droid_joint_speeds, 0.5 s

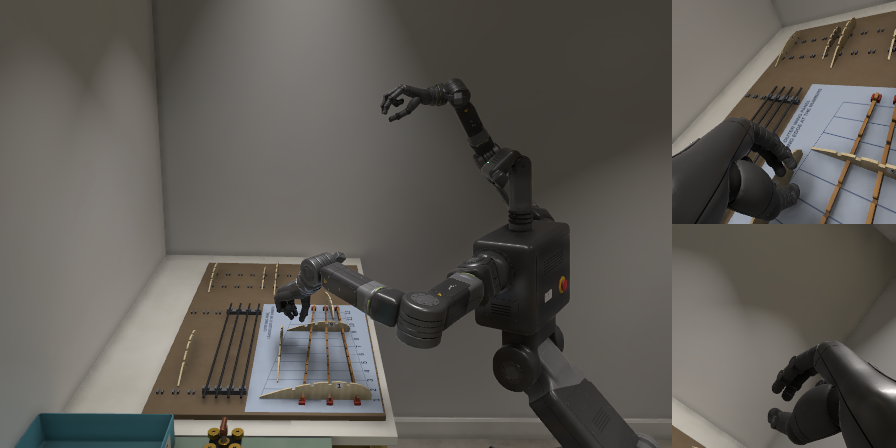R joints 134 20 -56 76 -93 62 -156, 476 45 598, 46 54 -71, 46 54 71, 14, tips 15 32 125, 23 62 125, 7 61 125, -10 40 66, -22 40 59. L joints 78 100 -66 108 98 -52 13, 436 477 101, 6 -20 -98, -100 -3 -5, 14, tips 15 -33 124, 24 -61 126, 7 -61 125, -10 -40 66, -22 -39 60. Torso joints 192. Base. Camera -537 1525 820, 60 -74 -31, -77 -64 4

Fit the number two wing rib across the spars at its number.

[-0.02, 0.01, 0.00, 0.02, 0.00, -0.01, 0.01, 0.85, 0.000, 0.000, 0.000, 0.000, 0.000, 0.000, 0.000, 0.000, 0.000, 0.000, 0.000, 0.000, 0.000, 0.000, 0.000, 0.00, 0.07, -0.10, 0.16, -0.93, -0.15, 1.45, 0.86, 0.000, 0.000, 0.000, 0.000, 0.000, 0.000, 0.000, 0.000, 0.000, 0.000, 0.000, 0.000, 0.000, 0.000, 0.000, 0.005, 0.000, 0.000, 0.000]
